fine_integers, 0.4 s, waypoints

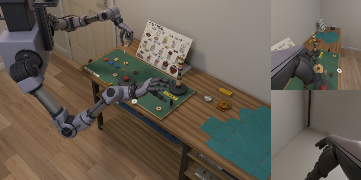R 684 -318 495, 92 -36 -18, 16 -9 98, 96, tips 15 -12 123, 26 105 124, 5 106 125, -16 106 122, -40 102 103. L 490 353 323, -9 -49 -87, -99 9 5, 14, tips 15 -26 124, 22 -65 125, 5 -45 62, -12 -43 55, -28 -40 51. Base. Camera 544 -1308 1369, 0 75 -66, 100 -1 -1
68435,-31803,49516,15322,10226,8749,9600,1503,-1206,12306,2592,10545,12443,500,10635,12531,-1610,10621,12173,-3973,10204,10317,49047,35338,32324,18251,-19784,4291,1355,1511,-2648,12432,2211,-6539,12518,500,-4468,6238,-1182,-4330,5531,-2764,-3971,5120,0,0,0

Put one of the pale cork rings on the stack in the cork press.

68439,-31798,49513,15323,10225,8751,9600,1499,-1201,12307,2592,10539,12445,500,10631,12533,-1610,10615,12175,-3972,10200,10320,48448,33552,31989,18300,-19729,3983,33,1751,-4052,12094,2107,-5196,12106,500,-4470,6229,-1172,-4334,5524,-2733,-3942,5168,6,15,1
